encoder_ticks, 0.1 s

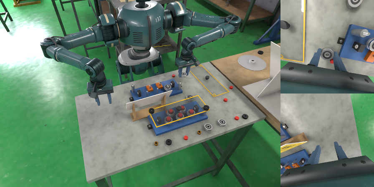R joints 106 70 -101 109 -84 91 -132, 421 -342 992, 1 1 -100, -17 -99 -1, 45. L joints 90 52 -99 138 -97 84 -94, 298 168 913, 0 0 -100, 0 -100 0, 39. Torso joints 382. Base. Camera 1042 -352 1656, -66 21 -72, 33 94 -3
3254,2845,896,3284,1096,3084,545,45,3077,2644,917,3615,947,3004,976,39,382,0,0,2048

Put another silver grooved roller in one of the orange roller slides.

3255,2845,897,3283,1097,3085,545,45,3099,2527,956,3573,1003,3026,1046,29,382,0,0,2048
